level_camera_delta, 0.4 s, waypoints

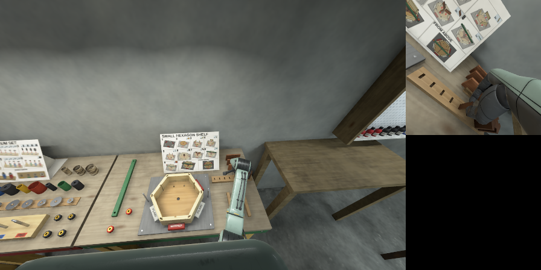R 227 817 518, 21 98 -6, -4 7 100, 1, tips 19 41 148, 22 69 150, 8 52 86, -13 48 76. Base. Head 86 42. Camera 902, 0 67 74, 100 0 0

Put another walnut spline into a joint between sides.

R495460500500497500499t502517494i503483493m500500495r500501496 B500500500 E500500
